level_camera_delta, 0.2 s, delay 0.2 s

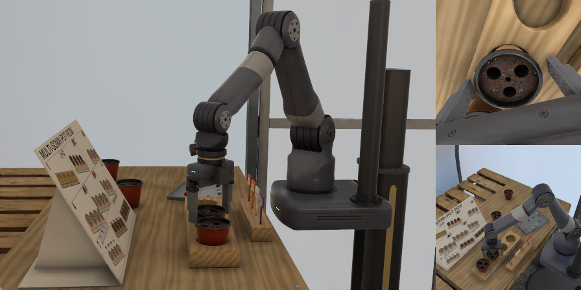R -11 375 1188, -1 100 0, 69 0 72, 100. Base. Camera 447, 0 18 98, 100 -2 0

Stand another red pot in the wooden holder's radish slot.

R481444522500501500500 B500500500
